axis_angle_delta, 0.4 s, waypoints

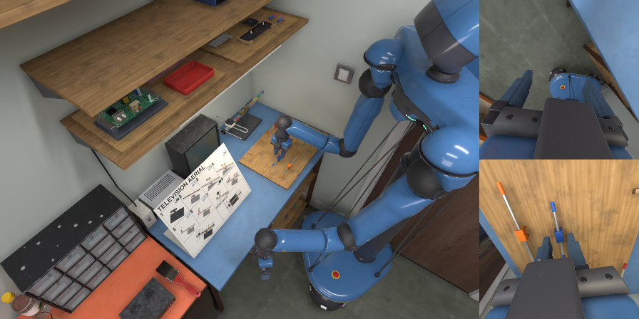R 389 -307 59, 2 0 -100, 78 -63 2, 30. L 528 261 76, 0 0 -100, 0 -100 0, 94. Base. Camera 591 642 1196, 1 -63 -77, -100 4 -4

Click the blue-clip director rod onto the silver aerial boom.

right position: 0.0 -0.1 -2.1; rotation: 0.33 0.94 0.00 1.1
left position: 0.0 0.0 0.0
base: 0.0 0.0 0.0
